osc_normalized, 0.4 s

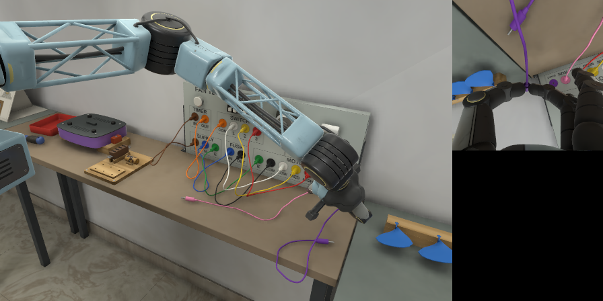R 591 -657 97, 63 -22 -74, 54 81 22, 5, tips 0 -16 158, 30 95 177, 0 12 161, -30 94 176. Camera -171 -590 601, 84 29 -45, 34 -94 2

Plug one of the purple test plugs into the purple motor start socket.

[0.260, 0.127, -0.117, 0.101, -0.043, 0.413, 1.00, 0.000, 0.000, 0.000, 0.000, 0.000, 0.000, 0.000, 0.000, 0.000, 0.000, 0.000, 0.000]
